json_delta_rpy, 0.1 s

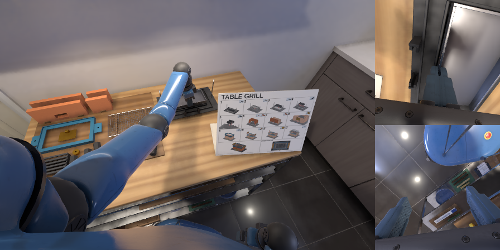R 174 -213 846, 0 0 -100, 0 100 0, 94. L 725 155 924, 10 -15 -98, 86 50 1, 2. Base. Camera 102 17 1595, 57 14 -81, 24 -97 0

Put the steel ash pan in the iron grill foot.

{"left": {"position": {"x": -0.3, "y": -0.1, "z": -0.1}, "grip": 0.00}}
